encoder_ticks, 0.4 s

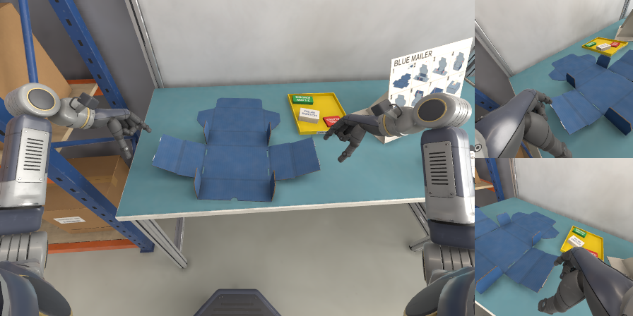R joints 59 50 -46 91 65 -91 7, 511 -278 1053, -13 38 -92, 98 17 -7, 51, tips 15 1 125, 15 92 127, 6 43 75, -10 40 66, -22 39 60. L joints 57 54 -46 83 69 -90 0, 528 293 1054, -16 -37 -91, -97 23 7, 68, tips 15 10 124, 15 -103 125, 6 -44 74, -10 -40 66, -21 -39 60. Torso joints 654. Base. Head 0 52. Camera 109 0 1509, 62 0 -79, 0 -100 0
2715,2616,1522,3088,2783,1018,2127,51,15,1,125,15,92,127,6,43,75,-10,40,66,-22,39,60,2693,2663,1528,2993,2829,1028,2051,68,15,10,124,15,-103,125,6,-44,74,-10,-40,66,-21,-39,60,654,0,0,2048,2050,2637

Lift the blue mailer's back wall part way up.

2659,2644,1510,3040,2799,1061,1999,31,15,17,125,15,79,126,6,43,74,-10,40,66,-21,39,60,2644,2691,1504,2956,2877,1038,1928,68,15,9,124,15,-103,125,6,-44,75,-10,-40,65,-21,-39,60,654,0,0,2048,2050,2636
